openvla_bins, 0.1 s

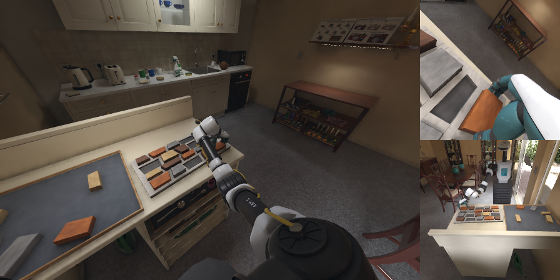R 54 31 856, -2 79 61, 65 -45 61, 72, tips 15 3 125, 23 91 125, 6 89 125, -10 43 56, -22 42 51. Base. Head -38 36. Camera 1463, 2 -79 -61

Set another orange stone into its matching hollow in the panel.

128 128 128 128 128 128 153 128 128 128 128 128 128 128 128 128 128 128 128 128 128 128 128 128 128 128 128
